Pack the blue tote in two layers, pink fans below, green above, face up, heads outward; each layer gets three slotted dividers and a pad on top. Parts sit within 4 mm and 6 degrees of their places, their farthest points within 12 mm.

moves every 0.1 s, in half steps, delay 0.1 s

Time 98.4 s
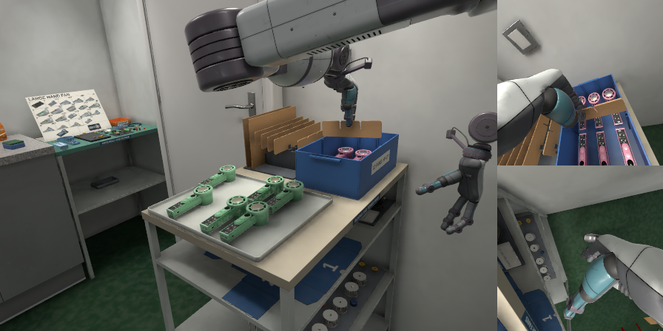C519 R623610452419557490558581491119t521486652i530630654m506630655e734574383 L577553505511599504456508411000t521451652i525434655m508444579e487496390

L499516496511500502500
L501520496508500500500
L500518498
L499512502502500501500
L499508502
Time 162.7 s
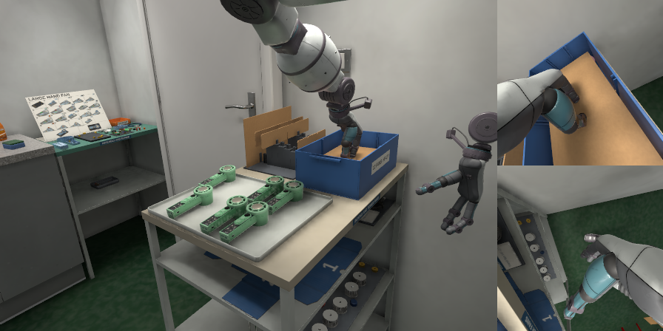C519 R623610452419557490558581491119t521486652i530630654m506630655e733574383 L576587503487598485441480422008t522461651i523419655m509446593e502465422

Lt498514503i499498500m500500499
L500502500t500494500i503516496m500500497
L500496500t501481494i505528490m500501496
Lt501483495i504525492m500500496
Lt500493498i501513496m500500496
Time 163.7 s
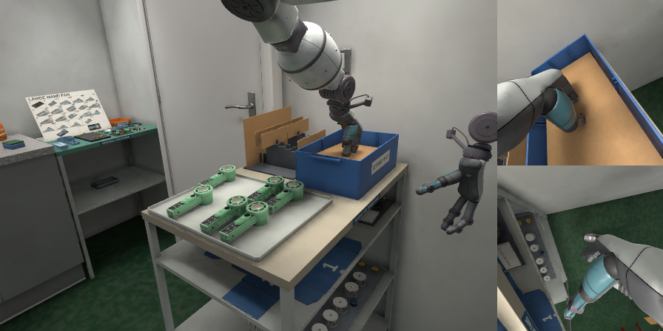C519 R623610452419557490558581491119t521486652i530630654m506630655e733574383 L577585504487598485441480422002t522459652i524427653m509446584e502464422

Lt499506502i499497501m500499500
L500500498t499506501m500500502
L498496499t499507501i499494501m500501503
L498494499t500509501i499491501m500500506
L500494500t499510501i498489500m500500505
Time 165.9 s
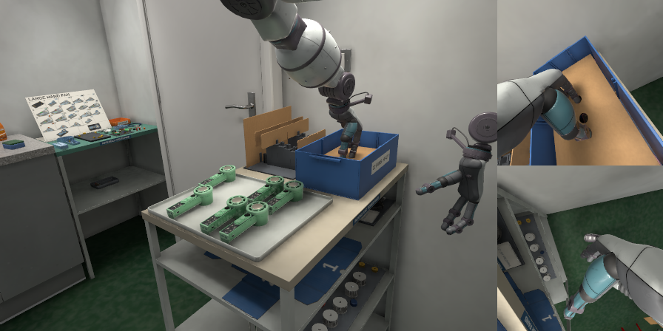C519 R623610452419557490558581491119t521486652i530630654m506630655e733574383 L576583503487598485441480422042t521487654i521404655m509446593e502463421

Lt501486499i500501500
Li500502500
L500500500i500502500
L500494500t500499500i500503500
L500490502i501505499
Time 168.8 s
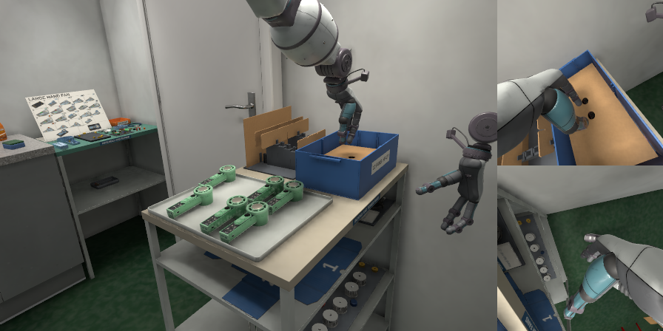C519 R623610452419557490558581491119t521486652i530630654m506630655e733574383 L572566499485598486434480428017t522468653i523415655m509446593e498454414

L417472421498542500500e445508400
L412484416498544500500e447522398
L412490416496546501500e454524400
L412494416496548501500e463524404
L412496414496548501500e470518408
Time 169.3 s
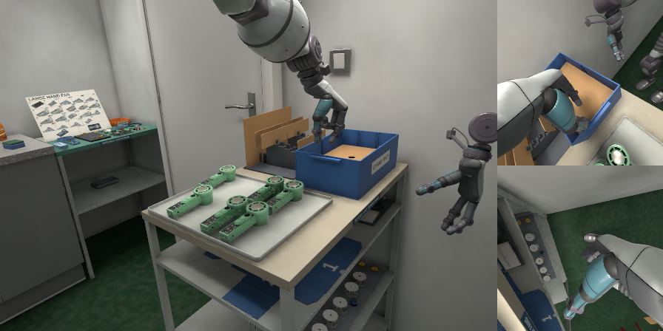C519 R623610452419557490558581491119t521486652i530630654m506630655e733574382 L549560478480598493411479459017t522468653i523415655m509446593e484456388

L412500414499546502500e475516411
L412504414499546502500e480514414
L410500415499546502500e486510417
L412500414497546503500e489506420
L412506414497546503500e493508426
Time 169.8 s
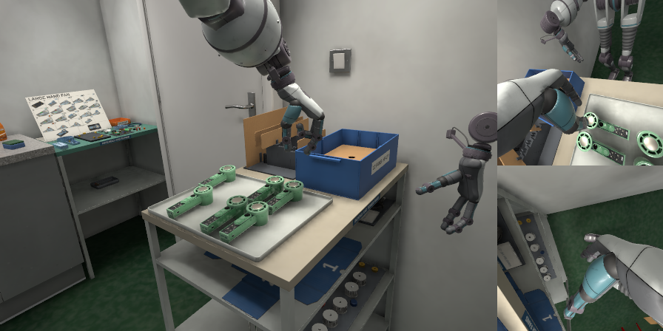C519 R623610452419557490558581491119t521486652i530630654m506630655e733574383 L525559456477597504403477500017t522468653i523415655m509446593e477460362

L412512416497546503500e495508429
L410514417499544502500e499506428
L410524417499544502500e501510434
L413538418499544502500e502514440
L420550424499542502500e502518450
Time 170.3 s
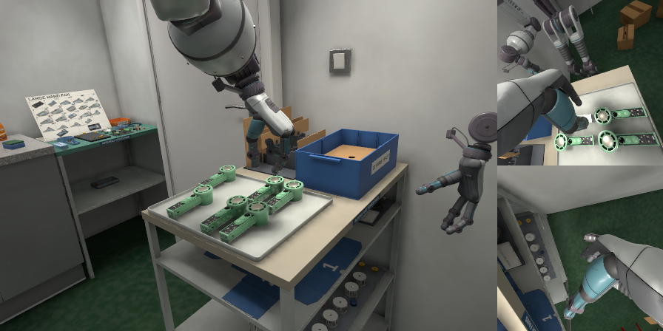C519 R623610452419557490558581491119t521486652i530630654m506630655e733574383 L502564434480597514411476540017t522468653i523415655m509446593e476462341

L434566440499534504500e501520471
L452580456499524504500e500524490
L474574475499512502500e499524504
L489556490499504502500e499518515
L499534496
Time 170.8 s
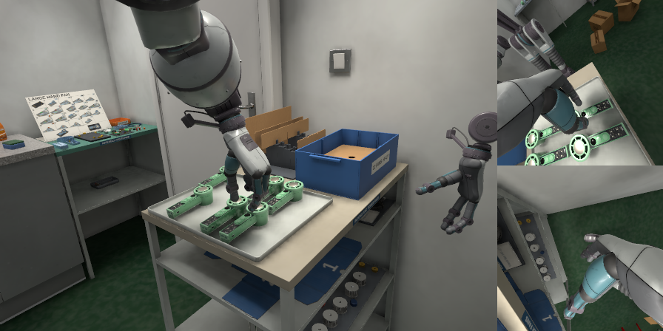C519 R623610452419557490558581491119t521486652i530630654m506630655e733574383 L489581422482597518423475559017t522468653i523415655m509446593e477468334

hold
hold
hold
hold
hold
L498518500
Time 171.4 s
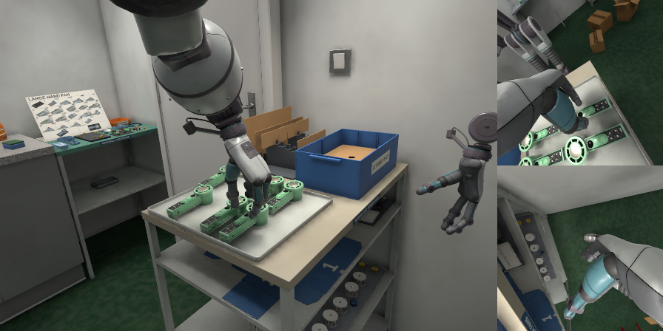C519 R623610452419557490558581491119t521486652i530630654m506630655e733574383 L489584421481597518423474559017t522468653i523415655m509446593e477469336

L496534501498500500500
L498542499
L498538500
L500524500
hold
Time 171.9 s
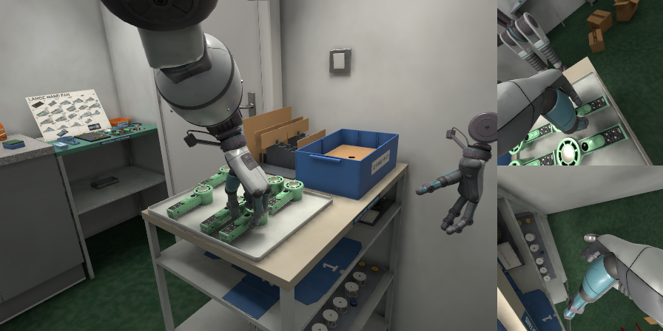C519 R623610452419557490558581491119t521486652i530630654m506630655e733574383 L488592422481597517423475559017t522468653i523415655m509446593e476473339

hold
hold
Lt500498500i500502500
Lt500495500i501505500
Lt500495500i501506500
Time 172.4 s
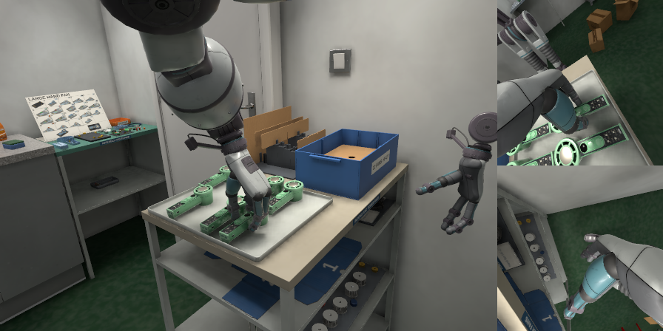C519 R623610452419557490558581491119t521486652i530630654m506630655e733574383 L489593421481597517424475559016t522468653i523415655m509446593e476473339

Lt500495500i501506500
Lt500496499i500504499
Lt500490497i501510497m500500497
Lt501484495i502516495m500501496
Lt502483495i503517495m500500496
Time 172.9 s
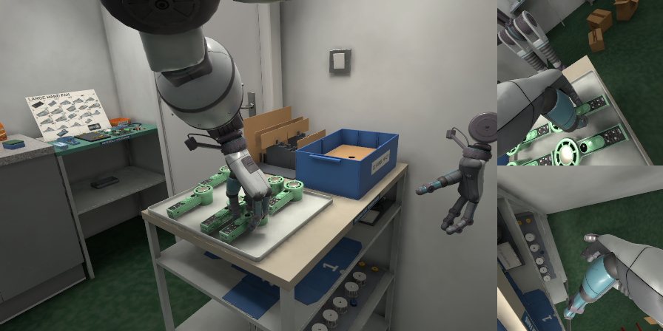C519 R623610452419557490558581491119t521486652i530630654m506630655e733574383 L489593421481597517424475559011t522464653i523419655m509446592e476473339

L500496500t502483495i503518495m500500496
L500478500m500500496e499486496
L500454500m500500496e501478485
L502426501500498500500m500500496e502472475
L507406504500494500500e503468470
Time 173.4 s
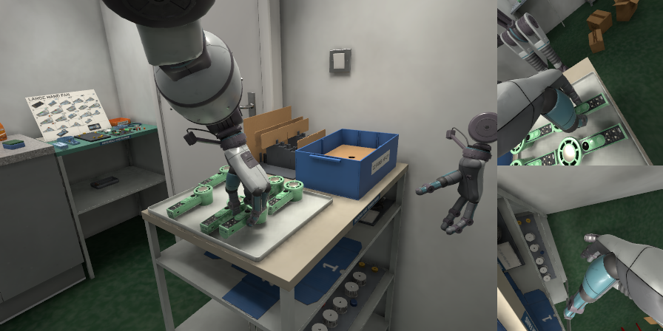C519 R623610452419557490558581491119t521486652i530630654m506630655e733574383 L488588421481597517424475559009t522462653i523420655m509446585e476471338

L524398513500480500500m500500496e503468470
L535398525502466500500e503470477
L550412535502452500500e502474491
L559436541502440501500m500498498e501482498
L564456546502436501500e501486504
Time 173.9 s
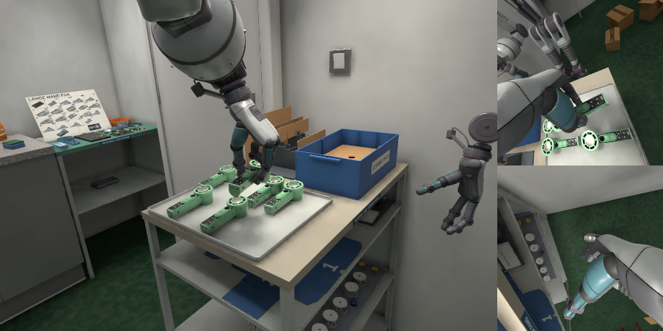C519 R623610452419557490558581491119t521486652i530630654m506630655e733574382 L496562426477596513412474539009t522462653i523419655m509446580e477463331

L564472546502436501500e499488513
L564484544502436501500e498490517
L564492546502434501500e498492519
L563494547505434503500e500488527
L564500546503436503500e498486535
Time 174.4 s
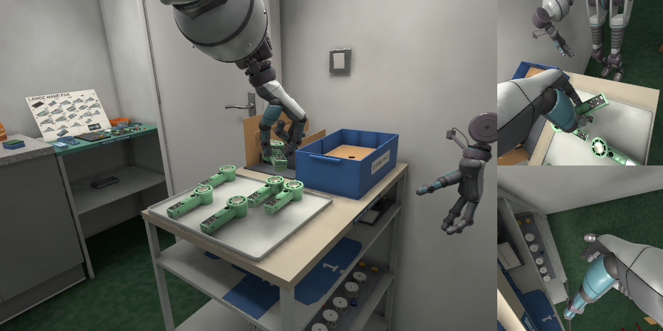C519 R623610452419557490558581491119t521486652i530630654m506630655e733574383 L512555438470595497406470481010t522462653i523419655m509444578e477459336

L564506546503436503500e499488546
L563500549503436503500e500484551
L563500549503436503500e502484559
L563504547501436504500e502488567
L561500547501436504500e505488573
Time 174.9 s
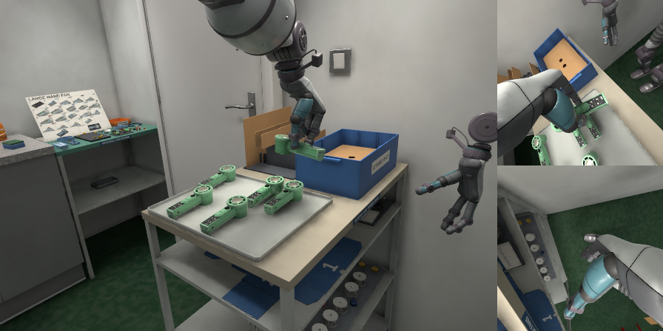C519 R623610452419557490558581491119t521486652i530630654m506630655e733574383 L529555449473594480435467432010t522462653i523419655m509444578e477455350

L561500547501436504500e508492578
L561500547501434504500e512494586
L563502547500434502500e515498591
L562502545499436502500e520502594
L560498545499436504500e525502595
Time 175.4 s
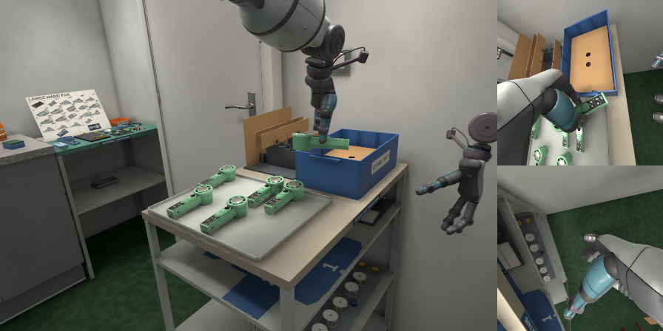C519 R623610452419557490558581491119t521486652i530630654m506630655e733574383 L546555461487593467487465407010t522462653i523419655m509444578e480453372

L558500546499436502500e531502597
L559504541497436503500
L559502541497436503500
L559504541498436500500
L555508540498440500500e542512581
